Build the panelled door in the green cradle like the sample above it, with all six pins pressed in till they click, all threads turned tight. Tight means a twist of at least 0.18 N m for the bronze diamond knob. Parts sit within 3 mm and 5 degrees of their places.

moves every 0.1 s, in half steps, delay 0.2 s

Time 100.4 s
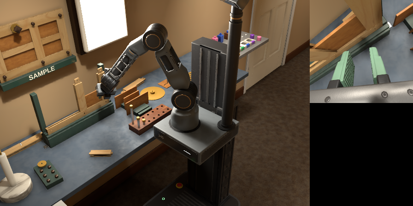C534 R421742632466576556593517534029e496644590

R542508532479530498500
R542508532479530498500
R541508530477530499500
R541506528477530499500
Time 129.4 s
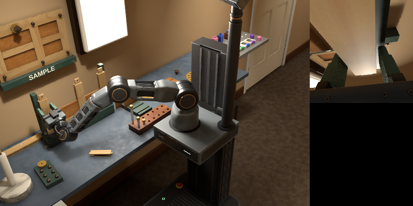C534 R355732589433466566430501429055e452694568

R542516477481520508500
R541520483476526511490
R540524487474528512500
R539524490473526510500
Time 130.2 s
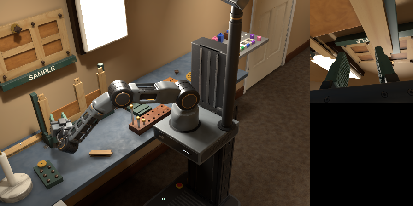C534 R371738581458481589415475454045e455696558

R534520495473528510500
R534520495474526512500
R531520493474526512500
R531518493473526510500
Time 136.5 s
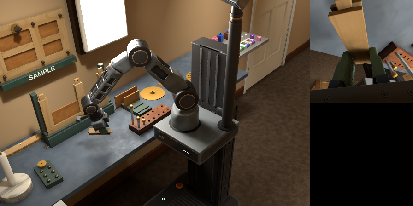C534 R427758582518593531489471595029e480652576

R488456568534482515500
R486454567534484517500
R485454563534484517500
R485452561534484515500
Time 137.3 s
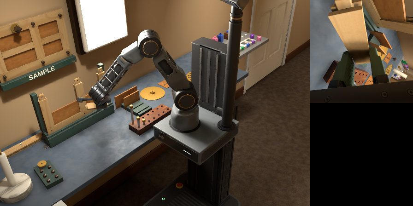C534 R422738610485568571480427566029e491645580

R486444556532484517500
R488442556532484517500
R487440554532484516500
R486436556534482515500
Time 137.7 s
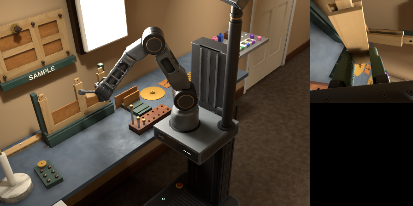C534 R419727622468547583484412544029e495643583

R488434558534482517500
R490436557530484516500
R490444555525488513500
R487456552523490511500
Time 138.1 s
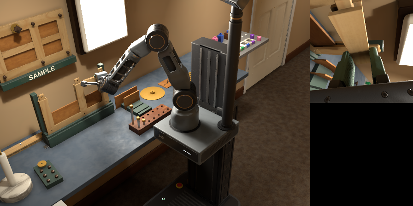C534 R416713635453522586491402520029e499642586

R484470550521490510500
R481486543516492507500
R479500533511494506500
R485504518
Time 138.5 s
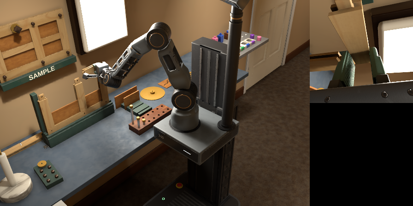C534 R413705646446504584498400504029e498643590

hold
hold
hold
hold
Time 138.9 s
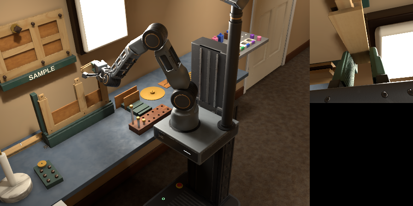C534 R411705649444500583499400500029e495644592

R497506488500508500500
R494514475500516500500
R493520467498520500500
R495530468496520501500
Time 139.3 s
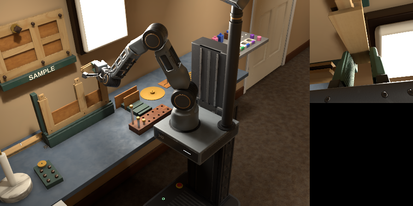C534 R411705648447499585500400499028e493645591

R493550477490512502500
R491570486484502503500
R490578490480496502500
R490506502500500500500 B500500500
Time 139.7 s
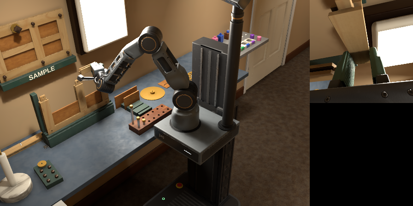C534 R411705643459493591503400494028e487648589

hold
hold
R502496498498500500500
hold
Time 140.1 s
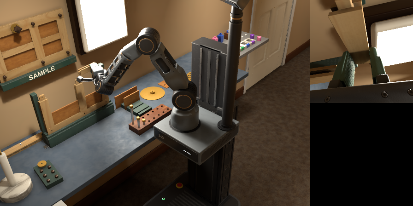C534 R409707644459492591503400493029e487648589

hold
R500500502
R502504502
R502514500496500501500
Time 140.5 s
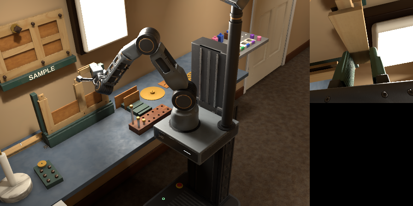C534 R409706643459493591503400494029e487648589

R501524496492498500500
R501530496490498500500
R503532497492498500500
R502532498492498500500
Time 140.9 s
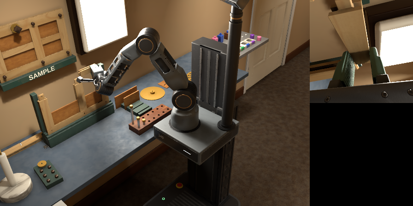C534 R410710643458496591503400497029e486648589

R502526498492498500500
R499514496494500499500
R497504495
R498500498
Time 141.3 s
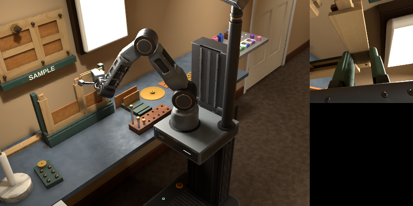C534 R410715643457501590504400503029e485649589

R500492500
R502470502503500497500
R502458502509500494500
R500470502507500494500
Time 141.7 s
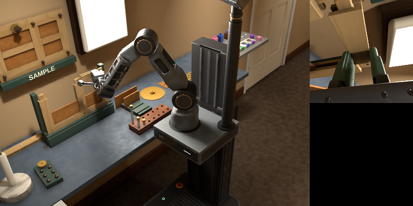C534 R410714642457502590503400504029e487648589

hold
hold
hold
R498500500
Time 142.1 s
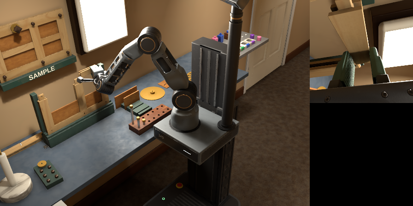C534 R410709643457500590500400500029e489647589

R496504501498500502500
R496522499495500505500
R498540498493500508500
R500534498495500505500
R500520500
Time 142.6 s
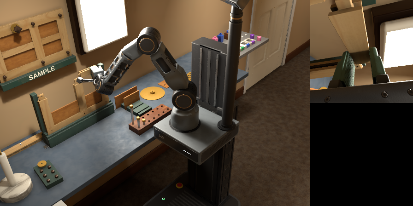C534 R409712642457501590502400502029e486649589

R502506502
R503504503
R503504503503500495500
R502506502507500492500
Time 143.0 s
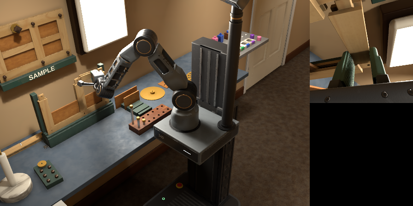C534 R409716642457502590504400504029e484650589

R500504500507500494500
hold
hold
hold
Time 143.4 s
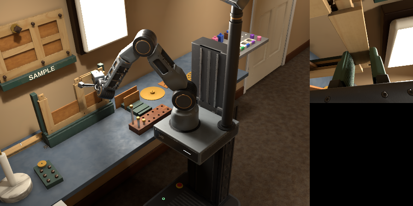C534 R410717643457500590500400500029e483650590

R500506498
R500514498
R500512498
hold
hold
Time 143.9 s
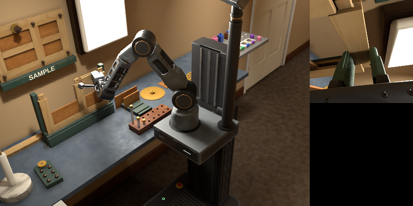C534 R410718643457500590500400500029e482651590

R500534500
R500570500
R498590500
R500584500
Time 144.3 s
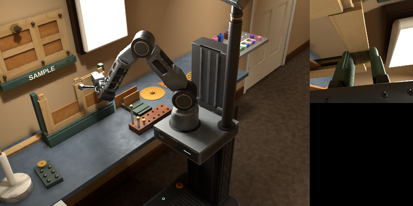C534 R410723642457500590500400500029e477655591

R502556500
R500532500
R500518500
R500516500
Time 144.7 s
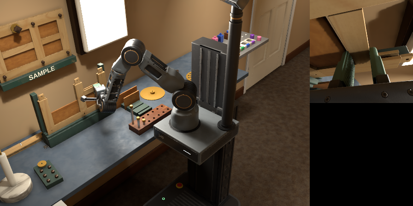C534 R410738642457500590500400500029e469663592

R500510500
hold
hold
R500504500498500500513
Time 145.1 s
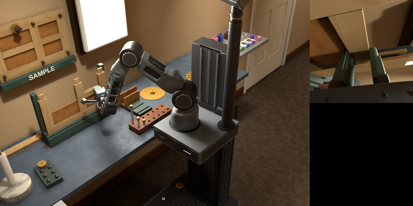C534 R410740642457499590500400499029e467664592

hold
hold
hold
hold
hold
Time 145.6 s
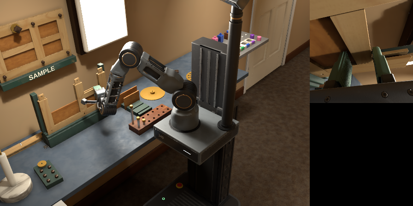C534 R410741642457500590501400500042e467665592

hold
R512500489
R526498478500500498500
R538488475494500489500
R546478484487502480500
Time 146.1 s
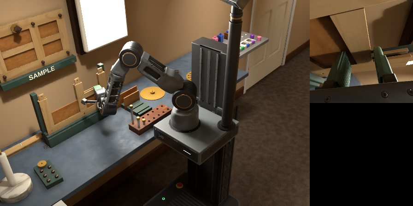C534 R411741641457500590500400500042e468663591

R549470498482504473500
R544470507479504470488
R542470513477504470500
R540474516476506473500
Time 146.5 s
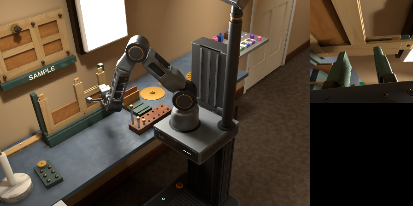C534 R420737638459513590488401508042e477655589

R538478516474504475500
R539482518472504475500
R541490520470504476500
R539500518471502478500
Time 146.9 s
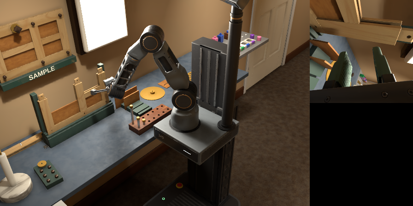C534 R429731642468539586467410529030e497643589

R536512517469500478500
R534520517467500481500
R530528516467500481500
R526534515468498483500
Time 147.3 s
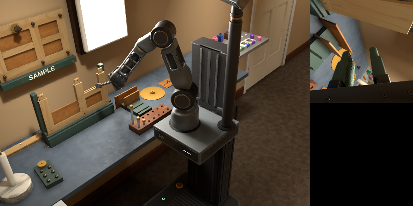C534 R438732645477563575454426548030e506640590

R519538512468498483500
R517538513466498485500
R515540513466496485500
R515540513466494487500
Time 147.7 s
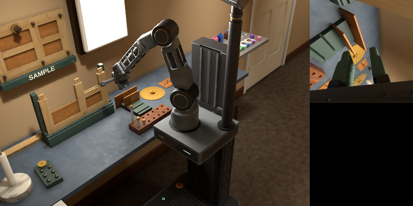C534 R443739648486581557445446564030e505641594

R513540514464492487500
R512538518464492487500
R511536522465492489500
R509534525467490489500
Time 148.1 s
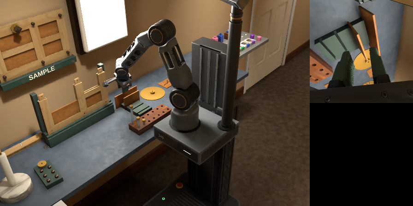C534 R446748652492594534438469572030e501644601

R511530530467488491500
R510524535468488493500
R510514535476490495500
R508506529487494497500
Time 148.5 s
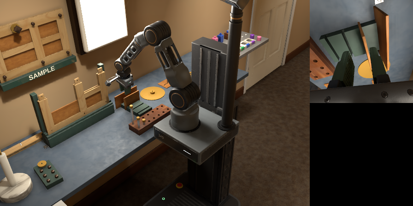C534 R448755657498600509432492573030e496649612

R505502515493498497500
hold
hold
hold
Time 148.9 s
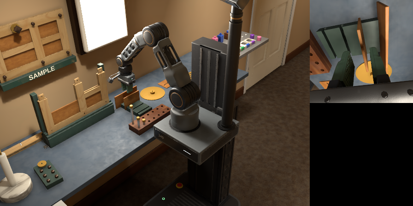C534 R449756662500600499429501570030e495652616

R516526517
R529550530502500500500
R524552525
R508540508
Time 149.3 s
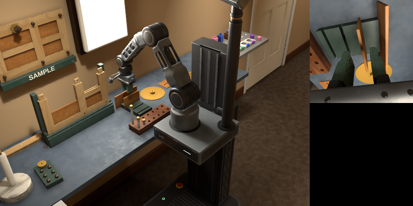C534 R451758663500600499429501570030e495652617

R500532500
R500530498
R500518500
hold
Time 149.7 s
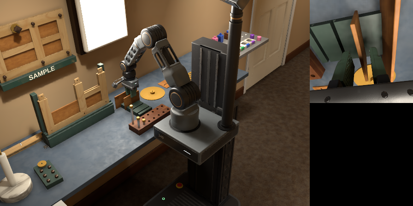C534 R454767667501600500429501570030e493657622

R500500500
R500500500500500500470
hold
hold
hold
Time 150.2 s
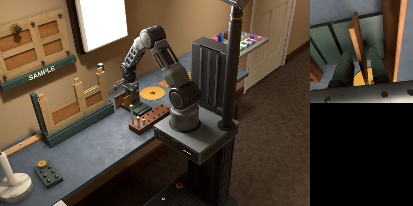C534 R454770667500600500429501570030e492658623

hold
hold
hold
hold
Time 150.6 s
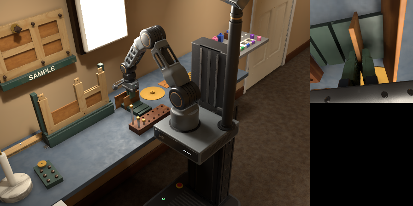C534 R454770667501600500429501570005e492658623

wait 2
R500484500
R500466498
R499450494500500502500
R495444489
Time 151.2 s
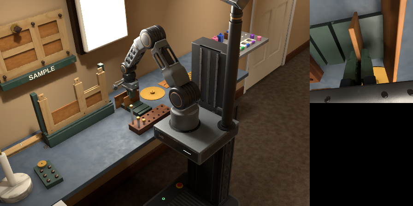C534 R454768667500600500429501570005e493656622

R486430472501500504500
R474418457501502506500
R465414450500502508500
R457412452500502508500
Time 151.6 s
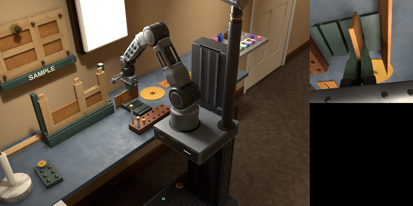C534 R452756664499600500429499571005e496651616

R452414457
R448414460501500504500
R445414463
R443412465498500502500
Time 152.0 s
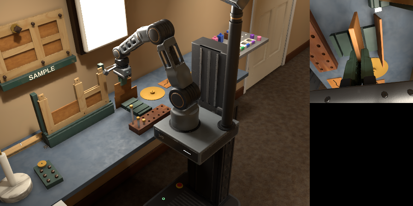C534 R442735653494600501430495571005e502644603

R442414470
R441414472500500498500
R439416474499498496500
R437418475499498494500
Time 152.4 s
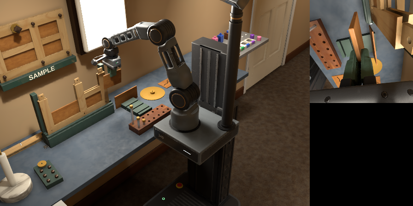C534 R431719646492600501430494572005e502643600

R438420477499498494500
R434422478499498494500
R433432482499500494500
R434450488499500494500
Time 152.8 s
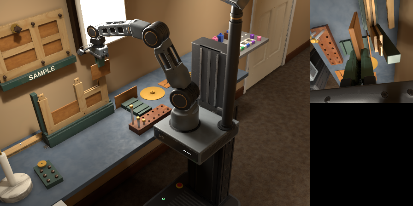C534 R416699640497600501429497571005e491648601

R448482497
R466508505
R483514508500500500500
hold
